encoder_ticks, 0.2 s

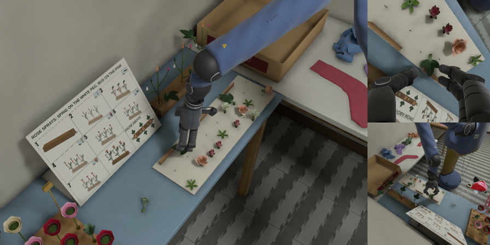R joints 16 118 -46 112 -45 10 30, 454 -814 83, 17 -5 -98, 28 96 0, 45, tips 0 -34 176, 15 33 178, -15 34 178. Torso joints 623. Base. Camera 730 -60 1183, -22 -58 -78, -94 35 0
2224,3394,1522,3320,1538,2162,2386,45,0,-34,176,15,33,178,-15,34,178,623,0,0,2048

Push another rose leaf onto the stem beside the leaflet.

2206,3403,1520,3307,1562,2209,2209,26,0,-23,176,15,22,178,-15,22,178,623,0,0,2048
